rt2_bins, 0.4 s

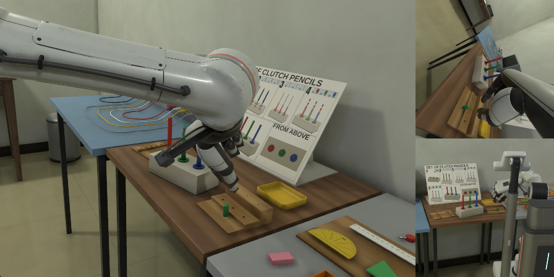R 517 124 91, 50 13 -86, -11 99 9, 5, tips 21 47 177, 22 86 178, 9 62 106, -14 57 94, -30 55 84. Camera 249 -454 388, 34 89 -32, 94 -34 6

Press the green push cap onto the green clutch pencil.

0 128 126 112 128 128 128 244 128 128 128 128 128 128 128 128 128 128 128 128 128 128 128
